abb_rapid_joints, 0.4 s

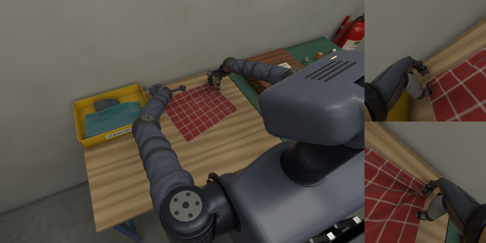R joints 71 27 -89 48 68 -46 30, 714 -248 22, -13 0 -99, 99 0 -13, 62, tips 15 9 125, 23 85 125, 7 86 126, -10 40 66, -22 39 59. L joints 74 4 -110 37 42 -32 75, 769 67 20, 22 0 -97, -97 1 -22, 38, tips 15 -18 123, 24 -71 125, 6 -71 125, -10 -40 65, -22 -39 59. Torso joints 740. Base. Camera -8 267 875, 54 -23 -81, -41 -91 -1
T_ROB_R: MoveAbsJ [71.0,26.9,-89.4,48.0,68.0,-46.3,29.8], vmax, fine, tool0;
T_ROB_R: g_MoveTo 61.9;
T_ROB_R: Set_thumb [15.4,8.5,124.6];
T_ROB_R: Set_index [23.3,84.8,124.9];
T_ROB_R: Set_middle [6.5,86.0,125.9];
T_ROB_R: Set_ring [-10.3,40.4,66.2];
T_ROB_R: Set_little [-21.6,39.1,59.3];
T_ROB_L: MoveAbsJ [73.5,3.7,-110.5,37.5,41.7,-31.9,74.6], vmax, fine, tool0;
T_ROB_L: g_MoveTo 38.3;
T_ROB_L: Set_thumb [15.3,-18.0,123.0];
T_ROB_L: Set_index [23.6,-71.5,125.5];
T_ROB_L: Set_middle [6.2,-71.2,125.2];
T_ROB_L: Set_ring [-9.9,-40.5,65.1];
T_ROB_L: Set_little [-21.5,-39.2,59.1];
Set_torso [740.2];
Set_base [0.0,0.0,0.0];

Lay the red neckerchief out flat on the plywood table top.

T_ROB_R: MoveAbsJ [71.6,27.3,-89.0,48.8,68.0,-47.5,30.0], vmax, fine, tool0;
T_ROB_R: g_MoveTo 63.3;
T_ROB_R: Set_thumb [15.1,8.7,124.1];
T_ROB_R: Set_index [23.3,84.9,124.9];
T_ROB_R: Set_middle [6.3,89.0,126.3];
T_ROB_R: Set_ring [-10.3,40.5,65.9];
T_ROB_R: Set_little [-21.4,39.1,59.3];
T_ROB_L: MoveAbsJ [74.1,3.7,-109.9,37.0,42.8,-32.0,72.8], vmax, fine, tool0;
T_ROB_L: g_MoveTo 39.4;
T_ROB_L: Set_thumb [14.2,-17.5,124.6];
T_ROB_L: Set_index [24.0,-71.8,125.3];
T_ROB_L: Set_ring [-9.9,-40.6,65.8];
T_ROB_L: Set_little [-21.0,-39.2,58.8];
